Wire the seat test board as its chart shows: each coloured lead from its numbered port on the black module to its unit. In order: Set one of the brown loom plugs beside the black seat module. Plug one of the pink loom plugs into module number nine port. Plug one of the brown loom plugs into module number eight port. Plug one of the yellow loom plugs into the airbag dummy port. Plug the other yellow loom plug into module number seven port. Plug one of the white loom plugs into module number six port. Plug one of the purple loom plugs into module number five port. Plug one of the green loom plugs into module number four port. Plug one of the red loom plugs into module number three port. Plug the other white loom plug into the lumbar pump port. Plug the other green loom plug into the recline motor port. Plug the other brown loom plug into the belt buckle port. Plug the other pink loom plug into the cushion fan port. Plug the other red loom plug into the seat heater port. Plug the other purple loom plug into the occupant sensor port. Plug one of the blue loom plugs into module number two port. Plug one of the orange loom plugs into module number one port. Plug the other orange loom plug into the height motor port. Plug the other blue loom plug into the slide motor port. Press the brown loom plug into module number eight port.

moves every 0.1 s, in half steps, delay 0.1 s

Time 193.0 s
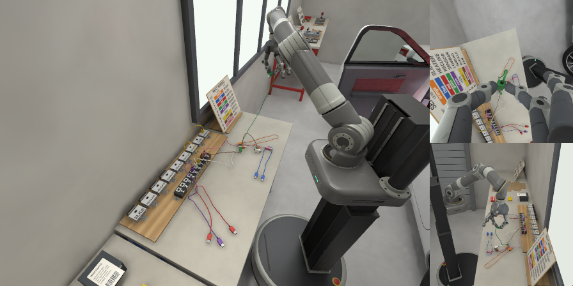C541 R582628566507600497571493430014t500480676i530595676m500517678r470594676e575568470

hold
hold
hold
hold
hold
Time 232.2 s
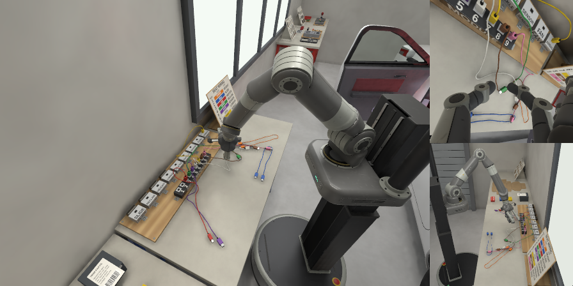C541 R514702473498590542492457590024t500476676i530624657m500523678r470625657e551559394

R575512599493482449500
R575512599490482449500
R575514599488484450500
R574520597487484452500
R570532590487484452500
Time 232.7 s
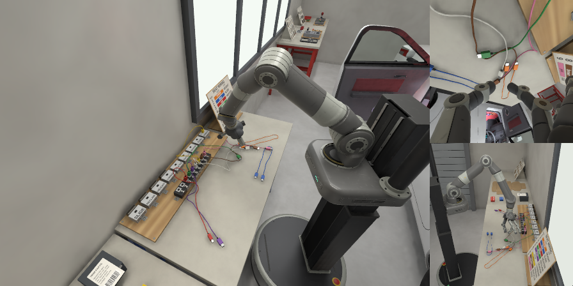C541 R536706500535586537460478589024t500476676i530624657m500523678r470625657e545567419

R548552562487488459500
R525566534490492469500
R510558512495494484500
R501538502
R499516498
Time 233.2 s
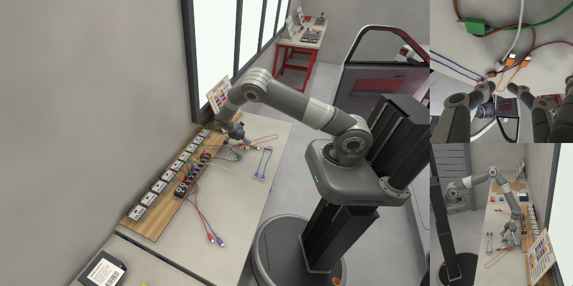C541 R546720512555577532449501586024t500476676i530624657m500523678r470625657e536589434

hold
R500500500
hold
hold
hold
R514498489496500501500
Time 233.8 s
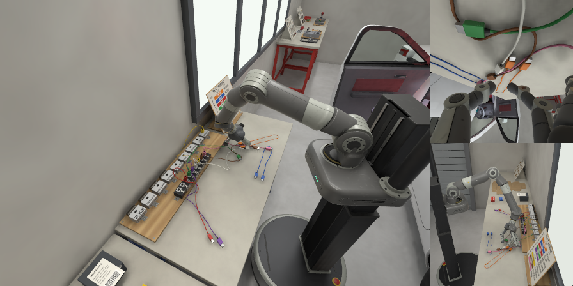C541 R546721512555577533449500586024t500476676i530624657m500523678r470625657e536591435

R529496479490500503500
R544492469487502506500
R552490463483502508500
R555492460481502508500
R557492462481502508500
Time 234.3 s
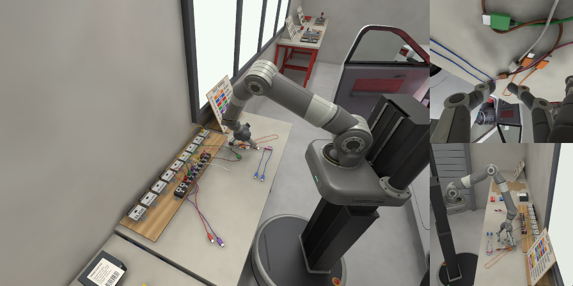C541 R554720506552582525449506586024t500476676i530624657m500523678r470625657e541581437

R555492460481502508500
R555492463481502508500
R548504467483502508500
R537518475487502506500
R520524486
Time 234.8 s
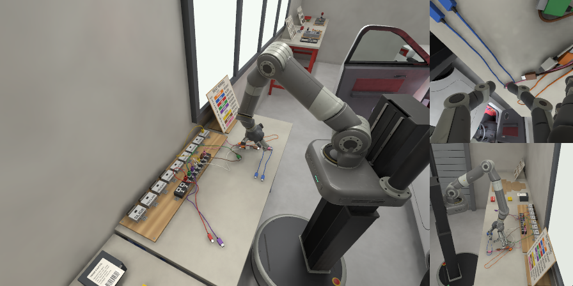C541 R569719495545589510449516584024t500476676i530624657m500523678r470625657e552570445

R505526496
R498522501
R500518503
R499514506
R499512506
